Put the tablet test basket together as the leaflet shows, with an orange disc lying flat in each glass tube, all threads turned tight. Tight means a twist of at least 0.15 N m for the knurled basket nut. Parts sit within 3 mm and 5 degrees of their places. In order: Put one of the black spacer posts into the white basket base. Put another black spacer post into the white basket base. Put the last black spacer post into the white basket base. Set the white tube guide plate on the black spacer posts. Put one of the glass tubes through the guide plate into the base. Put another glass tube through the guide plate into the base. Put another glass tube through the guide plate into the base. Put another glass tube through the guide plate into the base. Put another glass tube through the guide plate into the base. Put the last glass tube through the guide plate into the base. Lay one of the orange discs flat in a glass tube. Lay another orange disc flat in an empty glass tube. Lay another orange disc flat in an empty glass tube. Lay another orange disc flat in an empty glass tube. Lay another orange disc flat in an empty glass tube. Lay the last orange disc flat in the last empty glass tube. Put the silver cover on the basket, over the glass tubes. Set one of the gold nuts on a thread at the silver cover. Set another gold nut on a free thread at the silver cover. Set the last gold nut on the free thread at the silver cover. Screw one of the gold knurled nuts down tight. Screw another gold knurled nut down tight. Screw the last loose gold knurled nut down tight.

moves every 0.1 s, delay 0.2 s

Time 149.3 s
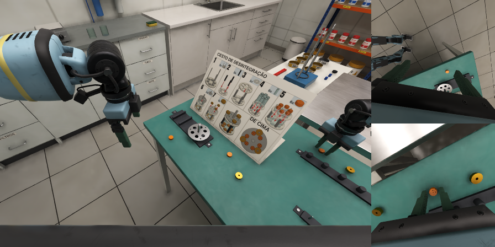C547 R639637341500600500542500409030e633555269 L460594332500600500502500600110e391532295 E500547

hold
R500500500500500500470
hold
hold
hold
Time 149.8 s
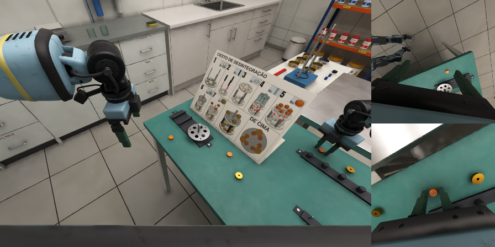C547 R639638341500600500542500409027e633555270 L460594332500600500502500600110e391532295 E500547

R499493499
R498481498
R496468494
R490458488
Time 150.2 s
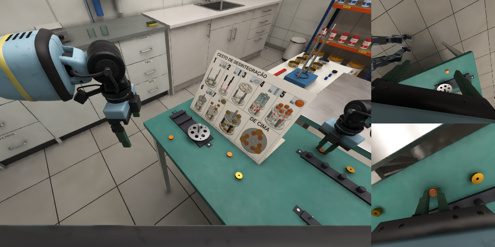C547 R639637341500600500542500409019e633554269 L460594332500600500502500600110e391532295 E500547

R485454483
R484452482e511481479
R486459484
R490470488
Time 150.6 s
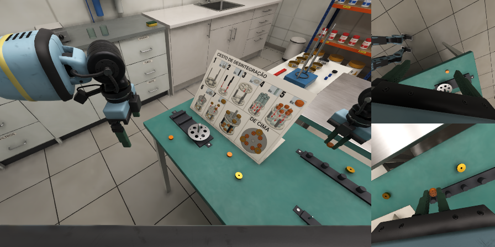C547 R635620336500600500542500409019e638548261 L460594332500600500502500600110e391532295 E500547

R494483493
R498492498
R499498500
hold
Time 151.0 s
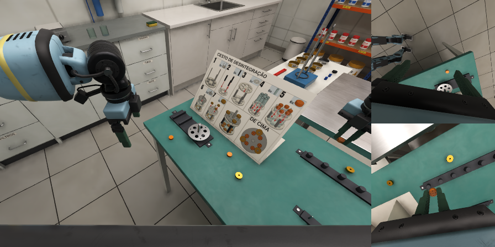C547 R630606331500600500542500409019e641543255 L460594332500600500502500600110e391533295 E500547

hold
B499500496
B497499483
B494498465
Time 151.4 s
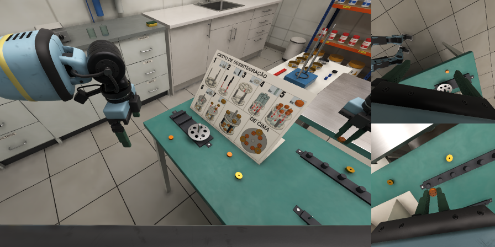C547 R630605331500600500542500409019e641543255 L460594332500600500502500600110e391532295 E500547

B491497449
B490497440
B489497437
B490498441
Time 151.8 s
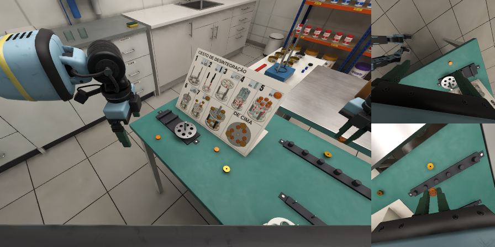C547 R630606331500600500542500409019e640543259 L460594332500600500502500600110e389532293 E500547

R499500500 B492498451
B494498465
B497499482
B498499489
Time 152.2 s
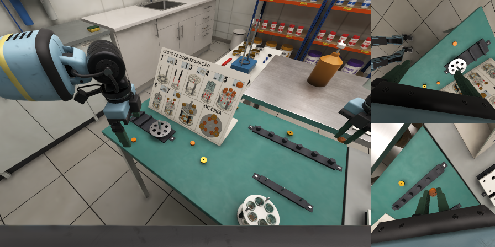C547 R630606331500600500542500409019e640543257 L460594332500600500502500600110e390532294 E500547

B497498481
B494496463
B492495448
B490494439
